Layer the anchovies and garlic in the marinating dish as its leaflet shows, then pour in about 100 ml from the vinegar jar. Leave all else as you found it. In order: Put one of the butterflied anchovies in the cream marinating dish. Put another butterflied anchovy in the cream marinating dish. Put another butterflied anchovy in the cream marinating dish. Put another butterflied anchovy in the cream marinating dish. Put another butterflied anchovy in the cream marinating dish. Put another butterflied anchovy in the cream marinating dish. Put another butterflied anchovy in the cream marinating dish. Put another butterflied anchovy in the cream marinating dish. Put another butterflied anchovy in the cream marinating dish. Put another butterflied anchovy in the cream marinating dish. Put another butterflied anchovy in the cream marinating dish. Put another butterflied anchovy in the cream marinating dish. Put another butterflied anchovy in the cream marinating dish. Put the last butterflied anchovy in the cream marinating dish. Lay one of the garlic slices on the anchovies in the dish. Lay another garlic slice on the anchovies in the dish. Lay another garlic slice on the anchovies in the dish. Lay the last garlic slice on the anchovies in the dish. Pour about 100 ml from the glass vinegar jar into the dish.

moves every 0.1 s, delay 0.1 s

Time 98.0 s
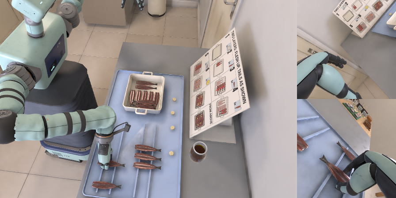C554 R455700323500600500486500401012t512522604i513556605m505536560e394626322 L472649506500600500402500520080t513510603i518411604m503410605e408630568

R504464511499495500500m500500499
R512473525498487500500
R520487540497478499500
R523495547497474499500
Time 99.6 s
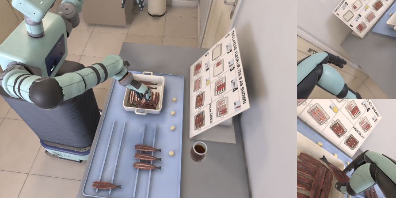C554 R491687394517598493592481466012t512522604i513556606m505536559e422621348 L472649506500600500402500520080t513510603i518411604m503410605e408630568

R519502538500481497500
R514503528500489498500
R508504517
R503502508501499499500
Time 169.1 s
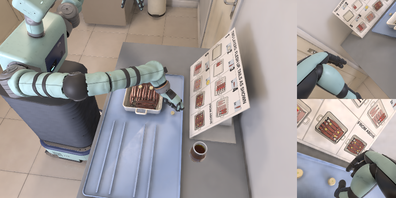C554 R520693381502600499580498440014t514521590i514558592m505536562e434633363 L471649506500600500402500520080t513510603i518411604m503410605e407630569

R499502499
R499506500
R499512500
R499518500
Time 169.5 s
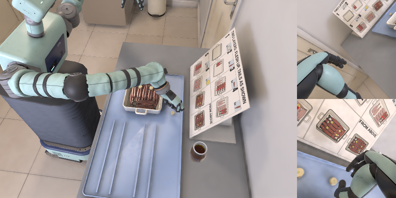C554 R520695382502600499580498440014t514521590i514558592m505536562e434634363 L472649506500600500402500520080t513510603i518411604m503410605e408630569

R499520500
R499519500
R499514500
R498508499
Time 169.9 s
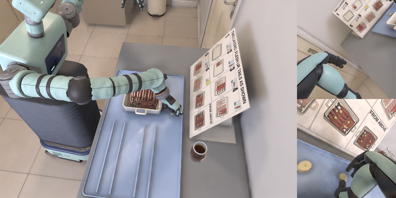C554 R520704382502600498580498440014t514521590i514558592m505536562e436638363 L472649506500600500402500520080t513510603i518411604m503410605e408630569

R498503499
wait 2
Rt499500501
Rt500502500i501497500
R499500500t500505500i501495500
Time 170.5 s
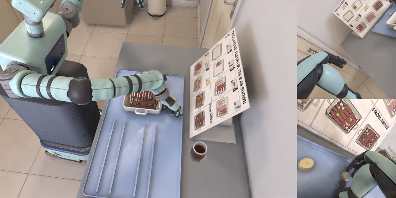C554 R520706382502600499580497440014t515521590i514558591m505536562e436640363 L471649506500600500402500520080t513510603i518411604m503410605e408630569

hold
Ri500496501
R498499499t500501501i500499501
Rt500499500i500499500
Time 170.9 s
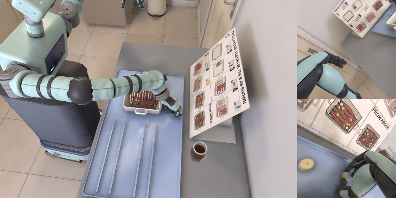C554 R520706382502600499580498440008t514525590i515553591m505536562e436640364 L472649506500600500402500520080t513510603i518411604m503410605e408630568

Ri500499499m500500498
Rt500501499i500497499
Rm500500497
hold
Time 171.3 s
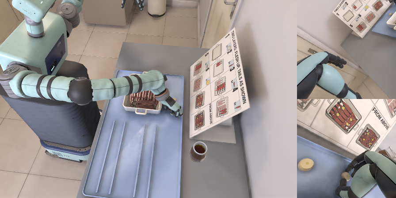C554 R520706382502600499580498440008t514524590i515552591m505536560e436640363 L472649506500600500402500520080t513510603i518411604m503410605e408630569

R498497500
R498492500
R499485499
R499473499m500501499
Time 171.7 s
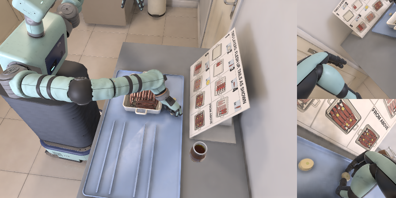C554 R520705382502600499580498440007t515525590i515552591m505536559e436639363 L472649506500600500402500520080t513510603i518411604m503410605e408630569

R496465500
R482469506
R468479513
R460489517
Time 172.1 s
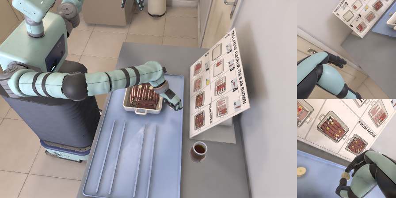C554 R517693383502600499580497440007t515525590i515552591m505537558e433631362 L472649506500600500402500520080t513510603i518411604m503410605e407630569

R456497519e489487488
R458502518e492492491
R463504516e494492496
R472503511
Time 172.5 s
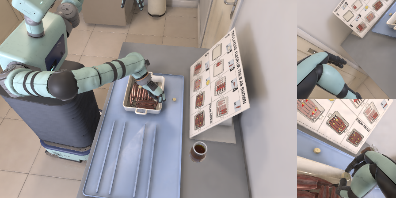C554 R500691391503600498580497440007t515525590i515552591m505537558e427623356 L471649506500600500402500520080t513510603i518411604m503410605e408630569

R482501507
R491501503
hold
hold
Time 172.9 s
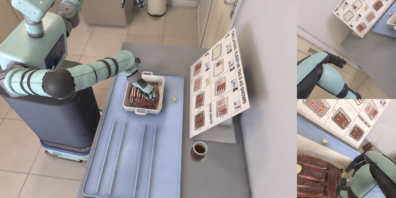C554 R491692394502600498580497440007t515525590i515552591m505537558e426621356 L471649506500600500402500520080t513510603i518411604m503410605e408630569

hold
R498500500
R498503500
R498509500
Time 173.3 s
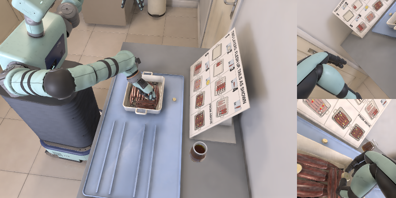C554 R491692395502600499580498440007t515525590i515552591m505537558e426621356 L472649506500600500402500520080t513510603i518411604m503410605e408630569

R499513499
R499514499
R499514499
R498510499
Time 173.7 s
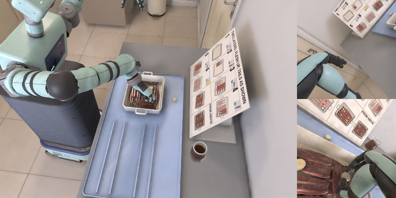C554 R491698395502600498580498440007t515525590i515552591m505537558e427624356 L472649506500600500402500520080t513510603i518411604m503410605e408630569

R498505499
R499502500
hold
hold
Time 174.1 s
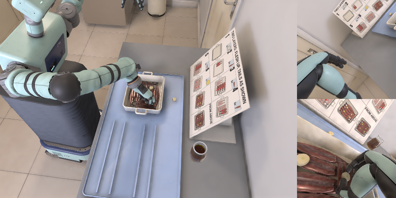C554 R491701395502600499580498440007t515525590i515552591m505537558e428625356 L472649506500600500402500520080t513510603i518411604m503410605e408630569

hold
Ri500499500
Rt500499500i500499500
Ri500501500
Rt500498500i500502500
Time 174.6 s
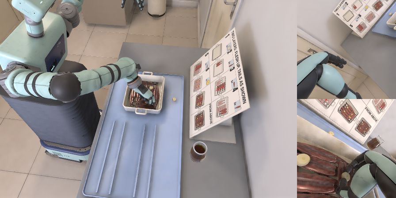C554 R491701395502600499580498440008t515525590i515552592m505537558e428626356 L472649506500600500402500520080t513510603i518411604m503410605e408630569

Rt500497500i500503500
Ri500503500
Ri500503499m500500502
Rm500500503
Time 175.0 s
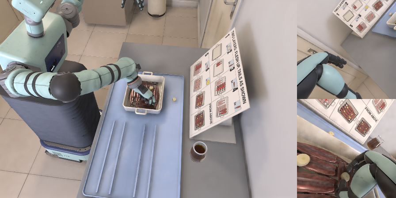C554 R491701395502600499580498440012t514522590i515555592m505537558e428626356 L472649506500600500402500520080t513510603i518411604m503410605e408630569

R498495499m500500504
R498490499
R501483500
R504474500
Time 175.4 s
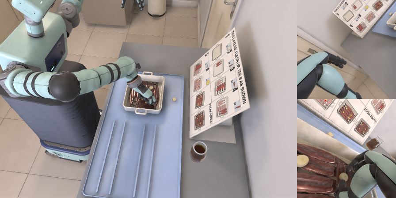C554 R491700395502600499580498440014t514521590i515557591m505537561e428624356 L472649506500600500402500520080t513510603i518411604m503410605e408630569

R515475502i500501501
R530486505
R541495506
R545500507
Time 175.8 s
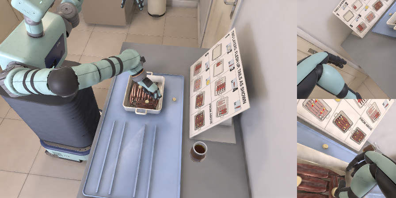C554 R499691396501600499580498440014t514521590i515558592m505537562e429623360 L471649506500600500402500520080t513510603i518411604m503410605e408630569

R542502506
R536502505
R527502504
R518501503
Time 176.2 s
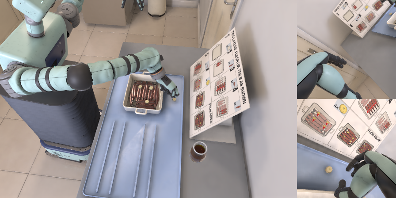C554 R517692399500600499580499440014t514521590i515558592m505537562e436632373 L472649506500600500402500520080t513510603i518411604m503410605e408630569

R509501501
R503500500
hold
hold
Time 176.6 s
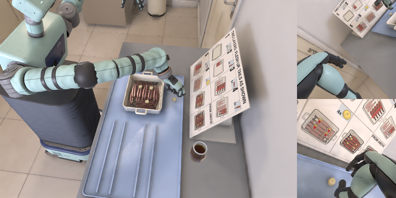C554 R523693400501600499580498440014t514521590i515558592m505537562e438636378 L472649506500600500402500520080t513510603i518411604m503410605e408630569

hold
R498502499
R498506500
R499512500
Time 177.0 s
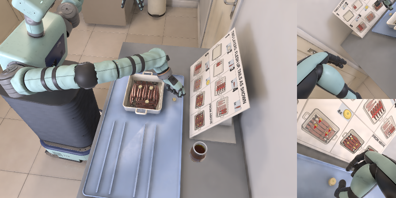C554 R523694400502600499580498440014t514521590i515558592m505537562e438636378 L472649506500600500402500520080t513510603i518411604m503410605e408630569

R499517500
R498519500
R498519500
R498514500
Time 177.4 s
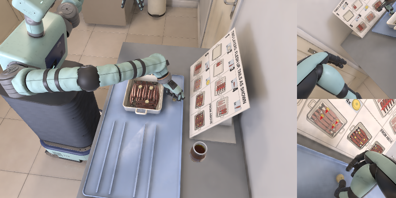C554 R523702401502600498580498440014t514521590i515558592m505537562e439640379 L472649506500600500402500520080t513510603i518411604m503410605e408630569

R498508499
hold
R498500499i499500500
hold
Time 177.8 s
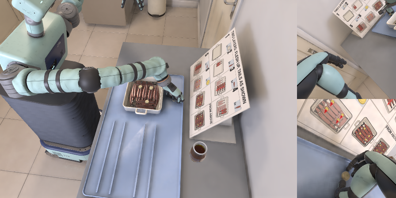C554 R523706401502600498580498440014t515521590i515558591m505537562e440643379 L471649506500600500402500520080t513510603i518411604m503410605e408630569

hold
R499499499t500504501i500496501
hold
Ri500495500
Rt500503500i501495500
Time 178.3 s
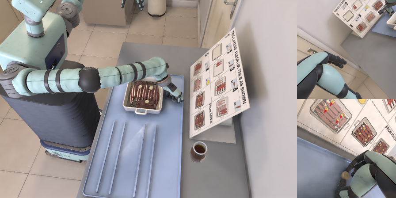C554 R523706401502600499580498440010t515524591i514555592m505537562e440643379 L472649506500600500402500520080t513510603i518411604m503410605e408630569

Rt500499499i500499499
Rt500500499i500499499m500500499
Rm500500497
Rt500501500i500498500
Rm500500497
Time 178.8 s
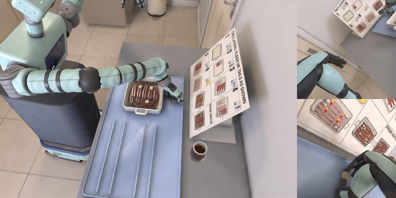C554 R523706401502600499580498440009t514524590i515553591m505537561e440643379 L472649506500600500402500520080t513510603i518411604m503410605e408630568

hold
R498495499
R498489499
R499479499t500502499i500497499
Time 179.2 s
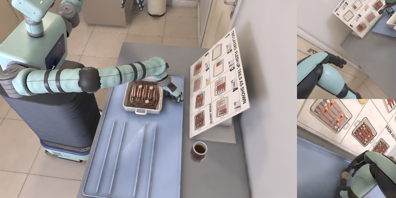C554 R523705401502600499580498440009t514524590i515553592m505537558e440642379 L472649506500600500402500520080t513510603i518411604m503410605e408630569

R498468500
R489465499
R473473497
R460484494
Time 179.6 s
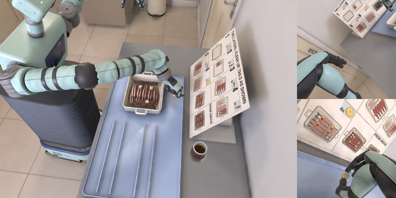C554 R522694401502600499580497440008t514524590i515553592m505537558e438635377 L472649506500600500402500520080t513510603i518411604m503410605e407630569

R452493493
R449498494
R449501494e484488472
R452503494e485491476
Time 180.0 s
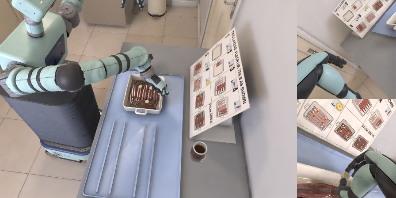C554 R500690398503600498580496440008t514524590i515553592m505537558e428621360 L471649506500600500402500520080t513510603i518411604m503410605e408630569

R457503495
R465503496
R475501497
R485501498
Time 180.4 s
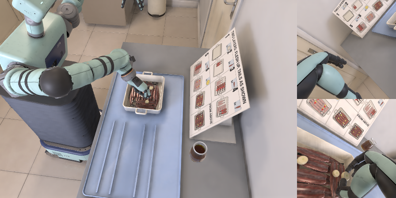C554 R485691396503600499580497440008t514524590i515553592m505537558e424618355 L472649506500600500402500520080t513510603i518411604m503410605e408630568

hold
R498499499
hold
hold
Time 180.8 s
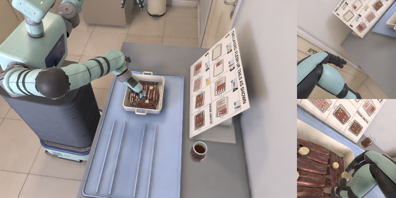C554 R481692396502600499580498440008t514524590i515553592m505537558e423617354 L472649506500600500402500520080t513510603i518411604m503410605e408630568

R499501499
R498504499
R498509499
R499513499
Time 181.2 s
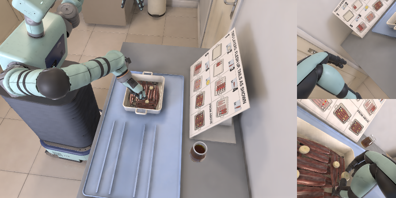C554 R481693396502600499580498440008t514524590i515553592m505537558e423618353 L472649506500600500402500520080t513510603i518411604m503410605e408630568

R499515499
R499514500
R498510500
R499505499
